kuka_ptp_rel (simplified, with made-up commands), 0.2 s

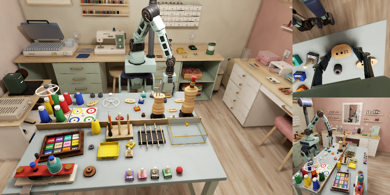R joints -17 34 25 129 -36 24 71, 314 232 886, 0 0 -100, -1 100 0, 87. Torso joints 420. Base. Camera 1508 -73 1683, -82 9 -57, 9 100 3

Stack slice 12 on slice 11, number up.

PTP_REL {A1 -0.86, A2 0.78, A3 -0.97, A4 -0.10, A5 -0.66, A6 -0.82, A7 0.65}
